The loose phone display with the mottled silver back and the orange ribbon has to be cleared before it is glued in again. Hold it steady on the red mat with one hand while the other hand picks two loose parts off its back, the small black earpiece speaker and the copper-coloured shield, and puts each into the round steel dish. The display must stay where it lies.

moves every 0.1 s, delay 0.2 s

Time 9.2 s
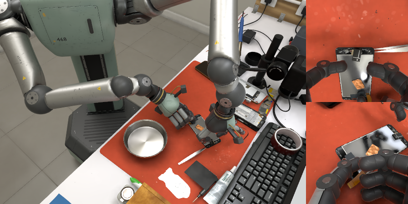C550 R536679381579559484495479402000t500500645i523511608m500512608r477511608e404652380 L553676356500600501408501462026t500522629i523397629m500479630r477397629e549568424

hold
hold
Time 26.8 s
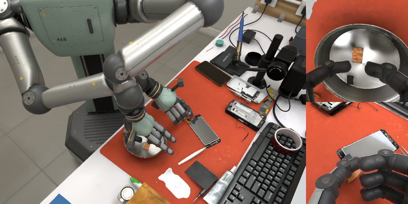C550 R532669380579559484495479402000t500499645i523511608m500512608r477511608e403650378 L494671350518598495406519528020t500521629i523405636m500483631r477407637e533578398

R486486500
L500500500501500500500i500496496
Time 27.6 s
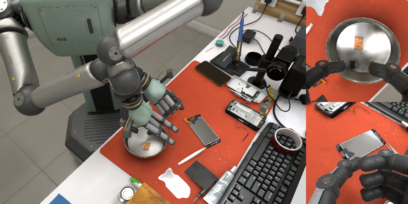C550 R524660379579559484495479402000t500500645i523511608m500512608r477511608e399647375 L493660351518598495406519528030t500525629i523398629m500477631r477398629e533572401

R499474502e502478500 L499474501e499478500
R499475501e502478500 L499475501e499478500
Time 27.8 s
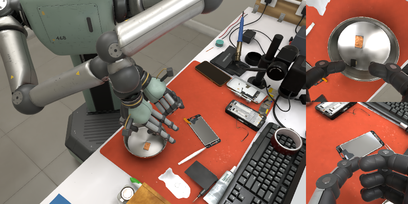C550 R524657379579559484495479402000t500500645i523511608m500512608r477511608e399644375 L493657351518598494406518528030t500525629i523397629m500477631r477398630e533569402

R499477501e500479500 L499478501e500480500
R499480500e499480500 L499480501e500481499
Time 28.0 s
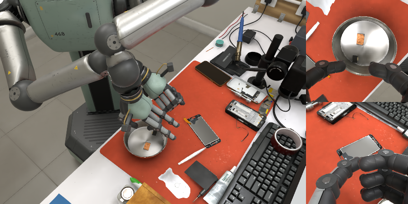C550 R524650380579559484495479402000t500500645i523511608m500512608r477511608e400637375 L493650351518598494406518528030t500525629i523397629m500477631r477398630e532562402

R499483500e498482500 L499483500e500483498
R498491501e497488500 L498491501e500489497
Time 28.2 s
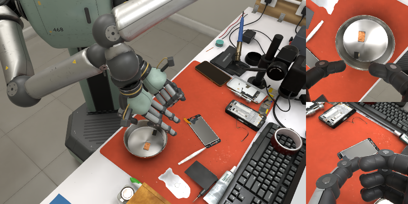C550 R524647380579559484495479402000t500500645i523511608m500512608r477511608e400635375 L493647351518598494406518528030t500525629i523397629m500477631r477398630e533560402

Re498496501
L499500501
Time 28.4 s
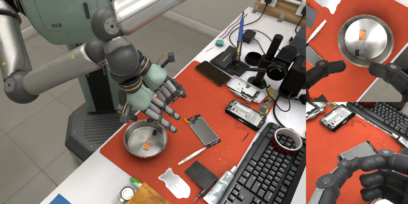C550 R524643379579559484495479402000t500500645i523511608m500512608r477511608e399630375 L493643351518598494406518528030t500525629i523397629m500477631r477398629e533556402

hold
hold
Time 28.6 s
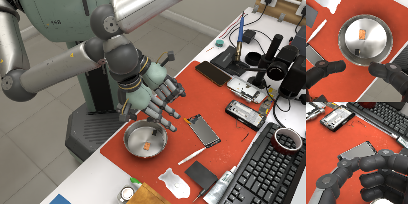C550 R523643379579559484495479402000t500500645i523511608m500512608r477511608e399629375 L493643351518598494406518528030t500525629i523397629m500477631r477398629e533554401

hold
L499498501
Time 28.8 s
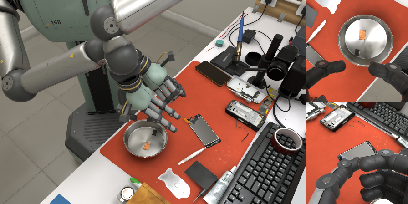C550 R524643379579559484495479402000t500500645i523511608m500512608r477511608e399630375 L493643351518598495406518528030t500525629i523397629m500477631r477398629e532554401

hold
hold
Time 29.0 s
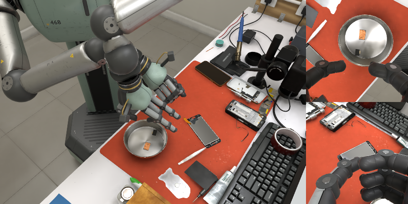C550 R524643379579559484495479402000t500500645i523511608m500512608r477511608e399630375 L493643351518598494406519528030t500525629i523397629m500477631r477398629e533554401

hold
hold
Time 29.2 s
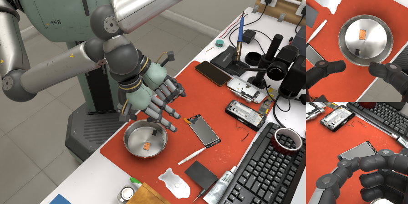C550 R523643380579559484495479402000t500500645i523511608m500512608r477511608e399630375 L493643351518598494406519528030t500525629i523397629m500477631r477398629e533554401

hold
hold
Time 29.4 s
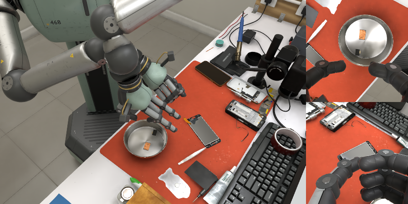C550 R524643379579559484495479402000t500500645i523511608m500512608r477511608e399630375 L493643351518598494406519528030t500525629i523397629m500477631r477398629e533554401

done
